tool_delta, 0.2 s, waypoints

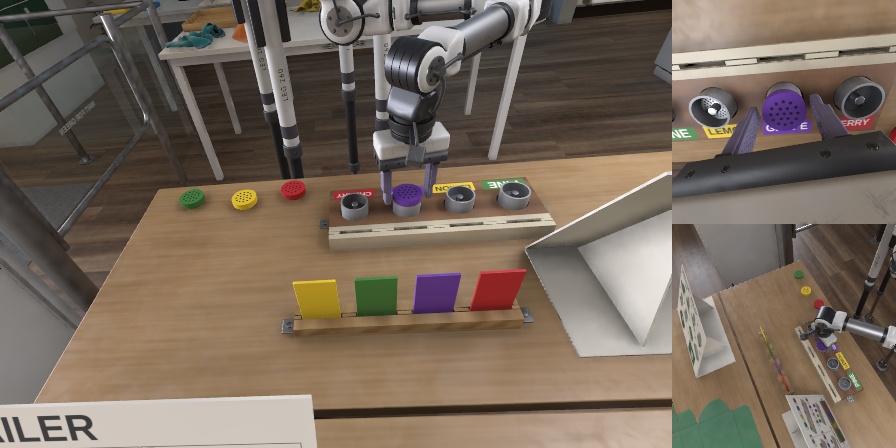R 90 411 507, 0 100 1, -99 0 -15, 64. Base. Camera 478, -6 68 73, 100 9 0

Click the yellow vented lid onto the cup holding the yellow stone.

R496508479 B500500500
